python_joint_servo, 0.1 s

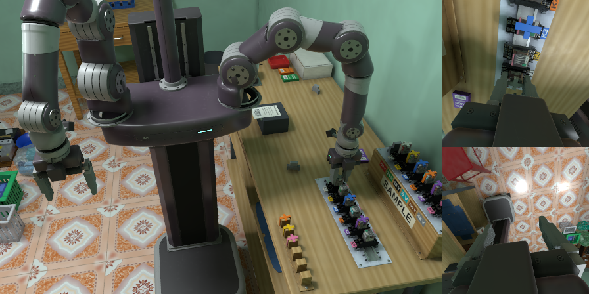R joints 20 -10 41 116 0 34 -20, 305 -278 324, 0 0 -100, 0 -100 0, 94. L joints 73 49 38 88 -1 5 -73, 158 512 67, 0 0 -100, 0 -100 0, 33. Torso joints 855. Base. Camera 985 2 985, -75 10 -65, 16 99 -3
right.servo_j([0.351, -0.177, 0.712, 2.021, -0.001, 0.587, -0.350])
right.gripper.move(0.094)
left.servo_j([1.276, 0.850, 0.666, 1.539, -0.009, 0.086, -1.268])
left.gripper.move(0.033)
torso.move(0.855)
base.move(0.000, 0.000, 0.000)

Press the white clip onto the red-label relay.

left.servo_j([1.276, 0.845, 0.665, 1.542, -0.012, 0.089, -1.264])
left.gripper.move(0.000)
